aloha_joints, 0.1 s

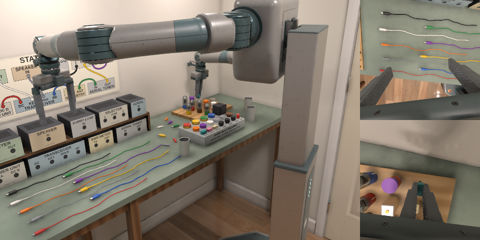R joints 42 43 -28 48 50 -77 0, 663 -619 900, 12 -3 -99, -21 -98 0, 12. L joints 91 58 -97 79 -88 84 -159, 653 501 1142, 0 0 -100, 0 -100 0, 128. Torso joints 925. Base. Camera -340 1255 1577, 49 -79 -37, -86 -51 -3
[1.589, 1.018, -1.701, 1.377, -1.541, 1.458, -2.783, 1.00, 0.727, 0.747, -0.482, 0.834, 0.864, -1.338, 0.000, 0.09, 0.925, 0.000, 0.000, 0.000]

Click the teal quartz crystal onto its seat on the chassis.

[1.589, 1.019, -1.701, 1.378, -1.541, 1.458, -2.783, 1.00, 0.668, 0.830, -0.455, 1.120, 0.900, -1.492, 0.110, 0.00, 0.925, 0.000, 0.000, 0.000]
